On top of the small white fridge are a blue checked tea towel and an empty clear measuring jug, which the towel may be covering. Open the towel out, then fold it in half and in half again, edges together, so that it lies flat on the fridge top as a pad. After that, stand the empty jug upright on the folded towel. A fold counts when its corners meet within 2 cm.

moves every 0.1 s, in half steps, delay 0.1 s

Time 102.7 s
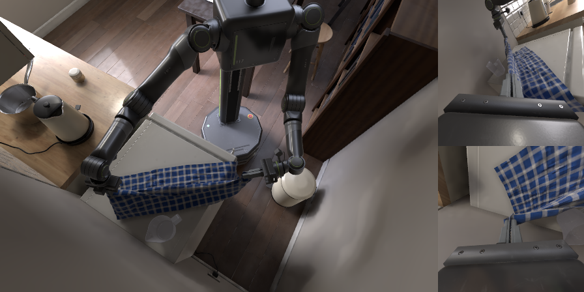C567 R393733302486598485598512486003e422689381 L529732320403520488503561579002e588719401

R491550555513482496500 L489546561474520498500
R492552551513482496500 L487550557474518498500
R491556547513482496500 L486554552472516500500
R491558543509482497500 L486558550471512502500
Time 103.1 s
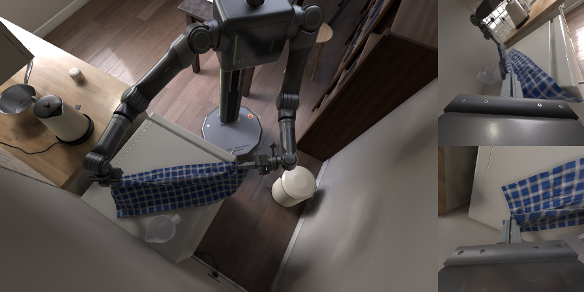C567 R391745313491599494600509501003e420694387 L525743333402520498514576563002e585725408

R494560540507482497500 L489558545473510502500
R495556536504482499500 L490556539473508504500
R495550530504484501500 L491552533473506504500
R498540524502490500500 L496544526473506504500
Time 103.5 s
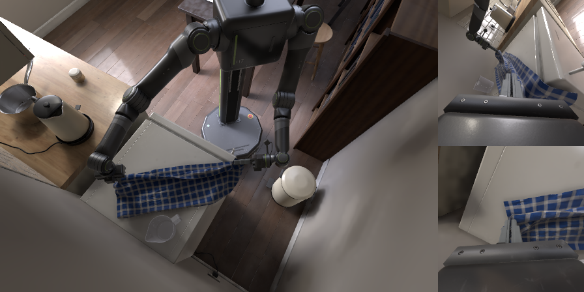C567 R388759321493600498599507515003e419699391 L522756341402517501516588545002e583729413

R499532518 L499534520473506504500
R500522514 L500522512477504503500
R502512510 L501514508484502502500
R503504507 L501506506
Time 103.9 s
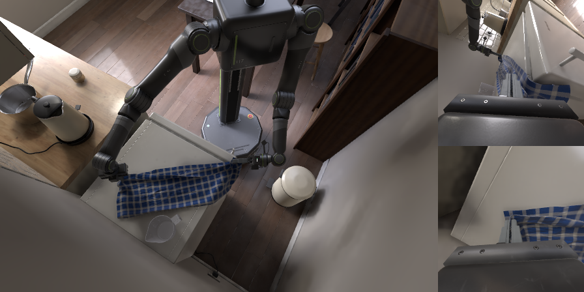C567 R388766324493600498598507518003e419701393 L521764345401515501515595528002e584729412

hold
hold
hold
L501496504498500500500
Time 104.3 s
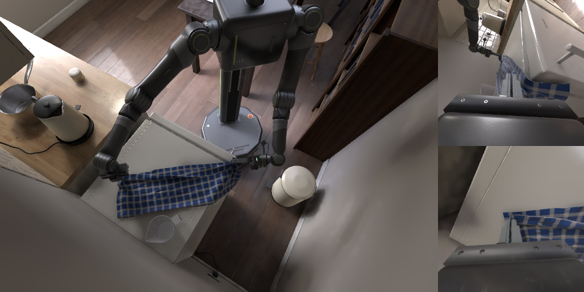C567 R388767324493600498598507518003e420701393 L521765345401515501515595526002e584729412

hold
R500496500
hold
hold
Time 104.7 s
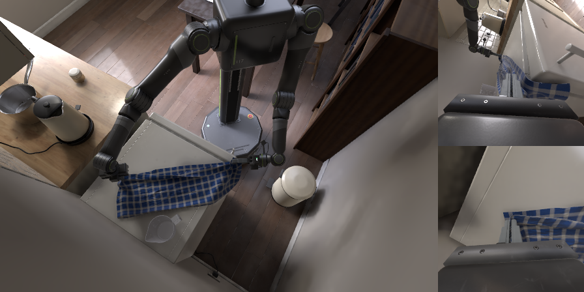C567 R388767324493600498598507518003e420701392 L521764345401515501515595526002e583729413

hold
hold
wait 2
R500500502498498514500 L499500504
R498506502496496528500 L495502503
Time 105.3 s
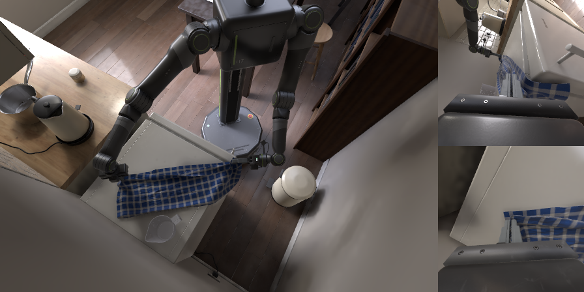C567 R387767323492600498598508518003e420702393 L521765345401515501515595526002e583729412

R499510504495498534500 L495500503
R501508504493500533500 L497500504
R502506502491500531500 L499502504
R504506503494498525500 L502502502
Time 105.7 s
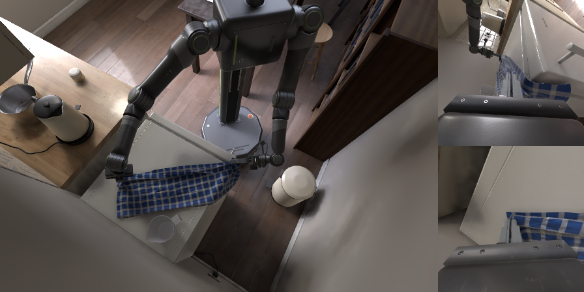C567 R387769323468594493593533518003e420709400 L520765345401515501515595526002e583728411

R508508503498500510500 L508502503
R511508506501500494500 L512502504
R513506506505500479500 L513502506
R511506508507500471500 L513500506
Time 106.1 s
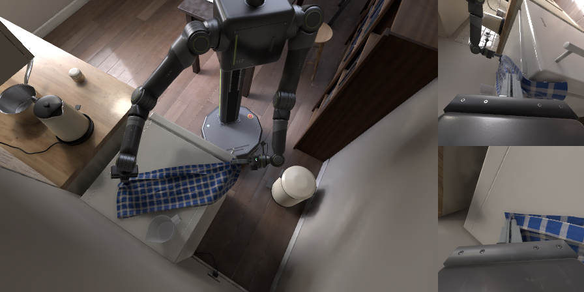C567 R388771324463593492591538518003e421711400 L521767345401515501515595526002e584728411

R511504506505500466500 L513500506
R509502505505500466500 L513500506
R508498503507500469500 L509502505
R508498503507500471500 L507502505
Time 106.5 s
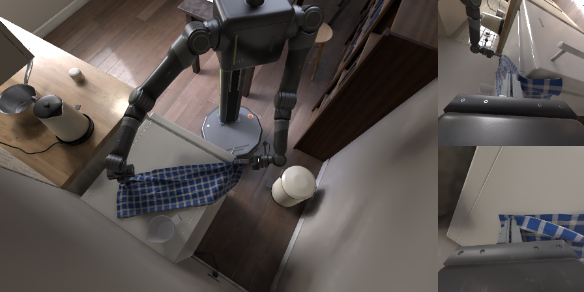C567 R390773324486599497597514519003e421706395 L524767345401515501515595526002e585729411

R508496503503500482500
hold
hold
hold
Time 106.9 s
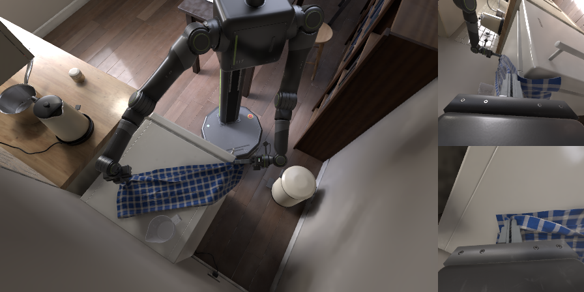C567 R391773324500600500598500520003e423702389 L525768345401515501515595526002e586729411

hold
hold
L502498502
L500498502
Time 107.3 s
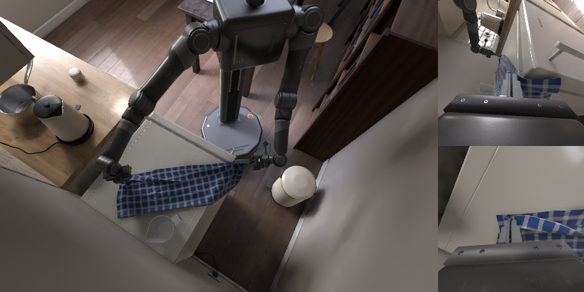C567 R391773324500600500598500520003e423702389 L525768345401515501515595526002e586728411

hold
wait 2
R501498506
R501502506
R503504507
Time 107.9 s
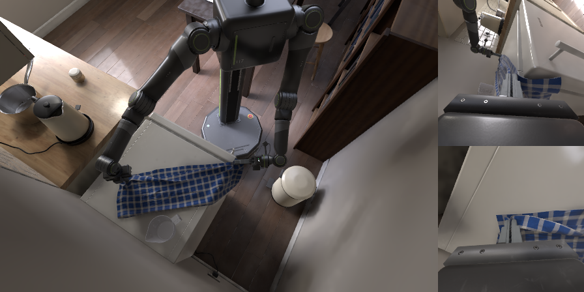C567 R391773324500600500598500520003e423702389 L524768345401515501515595526002e586728411

R503504505
R503496505
hold
hold
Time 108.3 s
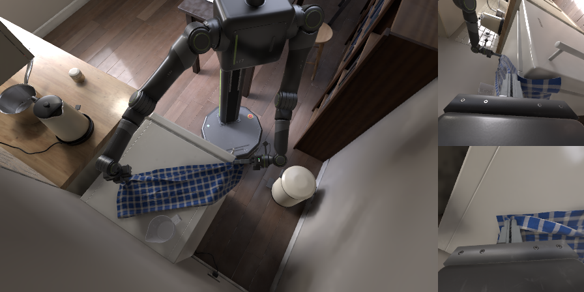C567 R391773324500600500598500520003e423703389 L524768345401515501515595526002e586728411

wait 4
R503496505
R503496505500500500535
hold
hold
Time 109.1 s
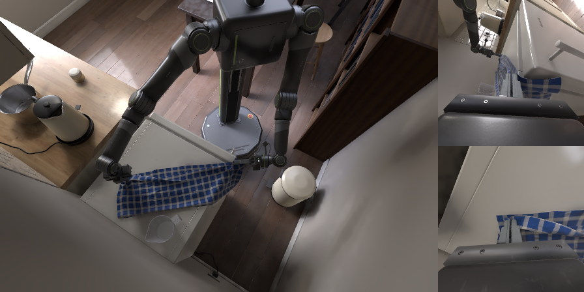C567 R391773324500600500598500520003e423703390 L524768345401515501515595526002e586728411

hold
hold
hold
hold
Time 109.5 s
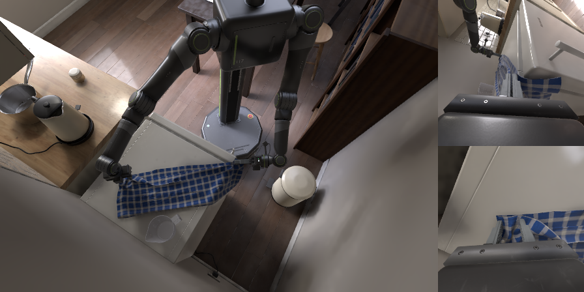C567 R391773324500600500598500520038e423703389 L524768345401515501515595526002e586728411

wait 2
L503496505
R503498505 L507496505
L513496508
L519496511
L522496514
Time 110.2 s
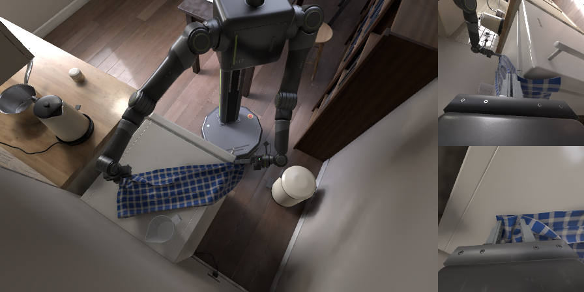C567 R391773324500600500598500520038e423703389 L526768346401516501515595526002e587730413

L522494512
L517494509
L511496508
hold
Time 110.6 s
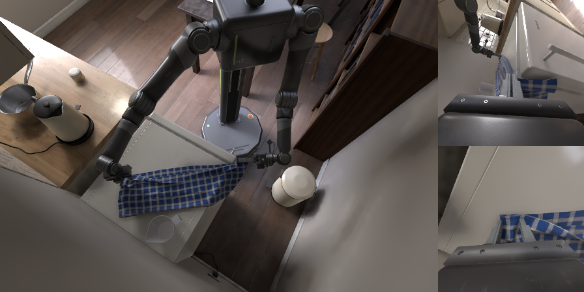C567 R391773325500600500598500520038e423703389 L530768347401515501515595526002e588732415

hold
hold
hold
hold
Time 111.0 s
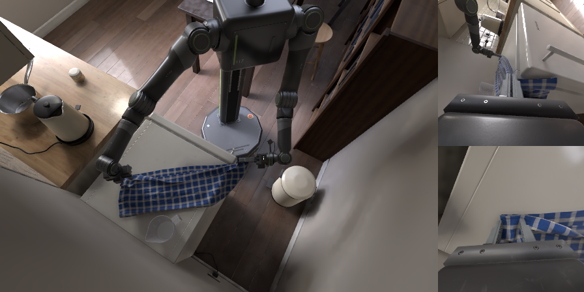C567 R391773324500600500598500520038e423703389 L530768347401515501515595526002e588732415

hold
hold
R503500505
R503502505
L503496505
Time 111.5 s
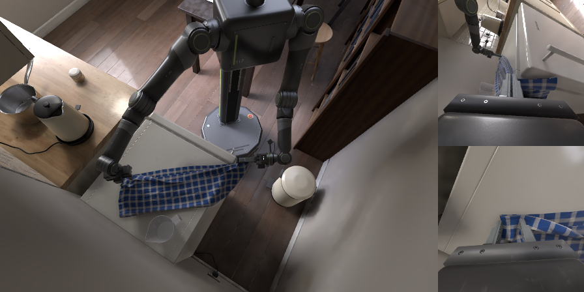C567 R391774324500600500598500520038e423703389 L530768347401515501515595526002e588732415

L505494509
L508492513
L507492519
L507494519
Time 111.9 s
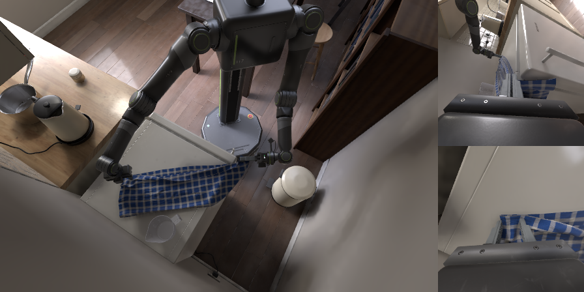C567 R391774324500600500598500520038e423703389 L532766350401516501515595526002e588734419

L503500517
L502504512
L502504510
L503502507
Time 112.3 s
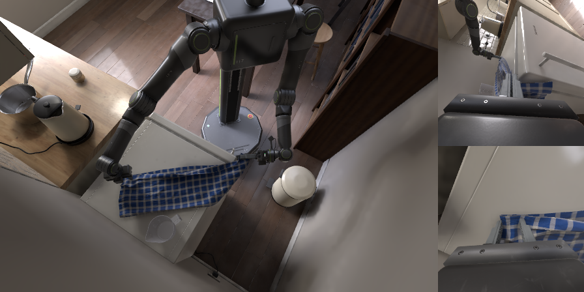C567 R391774324500600500598500520038e424703389 L532767352401515501515595526002e587736421

hold
hold
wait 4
R503500505 L503496507
L506496511
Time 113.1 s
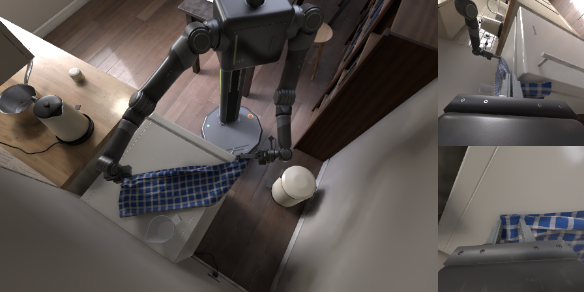C567 R391774324500600500598500520038e424703389 L532767352401515501515595526002e588736422

L507496517
L509496524
L506498525
L503502523
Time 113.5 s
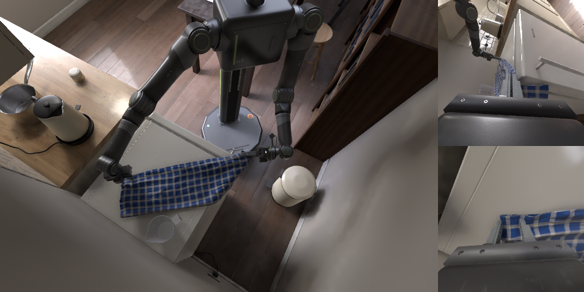C567 R391774325500600500598500520038e424703389 L534767357401516501515595526002e587739427

L501504518
L502504512
L503502507
hold
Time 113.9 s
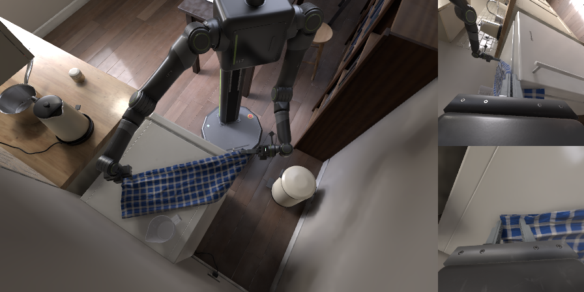C567 R391774325500600500598500520038e424703389 L534768359401515501515595526002e586740429

hold
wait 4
L503498496
L504500490
L503502480
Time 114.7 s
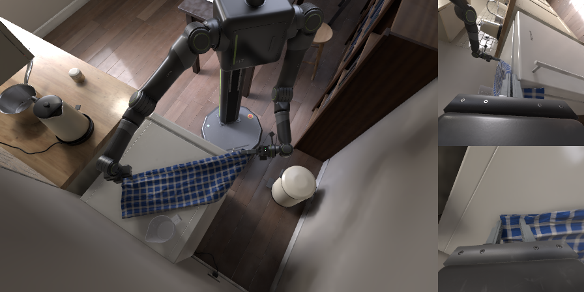C567 R391774325500600500598500520038e424703389 L534768358401515501515595526002e587739428

L504502472
L505502468
L505502470
L503502478
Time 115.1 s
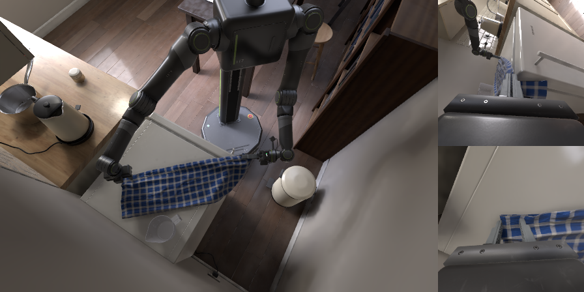C567 R391774324500600500598500520038e424703389 L535769351401515501515595526002e590734419

L502500486500500500524
R503492505
R504482503 L502498500
R503474496
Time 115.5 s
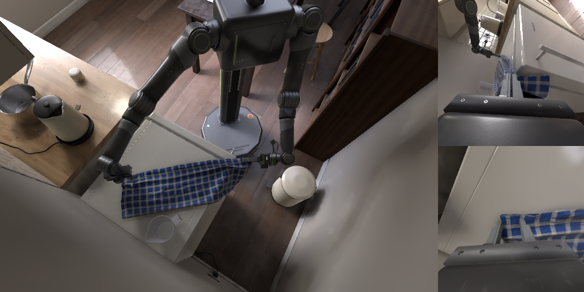C567 R391773324500600500598500519038e423703390 L535770348401515501515595526002e591732415

R502472488
R504478488
R505484495500506500504 L503498505500500500507
R502490500500536500500 L510496504
